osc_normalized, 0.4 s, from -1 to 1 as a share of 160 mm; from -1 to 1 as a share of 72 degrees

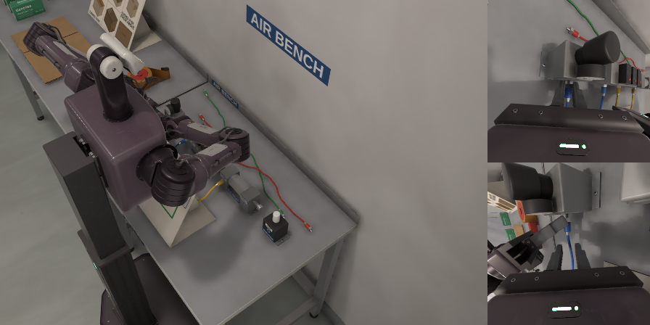R 294 338 69, 13 73 -67, 0 -67 -74, 24. L 345 369 58, 47 -49 -74, -1 -84 55, 14. Base. Camera -245 -933 1513, 38 50 -78, 80 -60 1

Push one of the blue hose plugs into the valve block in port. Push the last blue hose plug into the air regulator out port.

[-0.003, 0.010, -0.009, 0.003, 0.000, 0.001, 0.57, 0.000, 0.000, 0.000, 0.000, 0.000, 0.000, 1.00, 0.000, 0.000, 0.000]
